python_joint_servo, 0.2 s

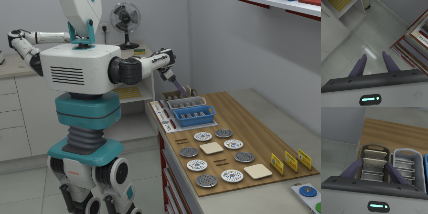R joints 86 5 -106 47 -116 79 100, 684 -189 907, 35 -43 -83, -78 -62 0, 93. L joints 125 64 -120 120 -97 69 56, 489 290 1040, 42 0 -91, 0 -100 0, 60. Torso joints 398. Base. Camera -1221 -1027 1665, 82 43 -38, 44 -90 -7
right.servo_j([1.499, 0.096, -1.845, 0.812, -2.032, 1.378, 1.747])
right.gripper.move(0.093)
left.servo_j([2.181, 1.120, -2.101, 2.100, -1.694, 1.210, 0.982])
left.gripper.move(0.060)
torso.move(0.398)
base.move(0.000, 0.000, 0.000)

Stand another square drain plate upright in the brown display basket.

right.servo_j([1.511, 0.100, -1.842, 0.840, -2.029, 1.396, 1.761])
left.servo_j([2.181, 1.121, -2.101, 2.101, -1.695, 1.211, 0.983])
